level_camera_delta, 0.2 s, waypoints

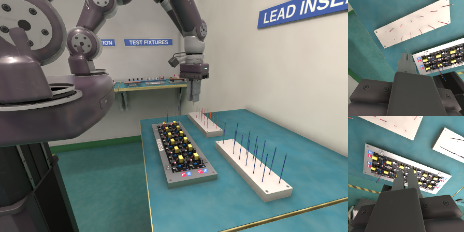R 69 154 601, 0 100 0, 71 0 -70, 12. L 89 165 762, 0 100 1, -33 1 -95, 0. Base. Camera 326, -1 35 94, 100 2 0

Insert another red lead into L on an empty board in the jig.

R532512460500500500500 L481491451499500501500 B500500500
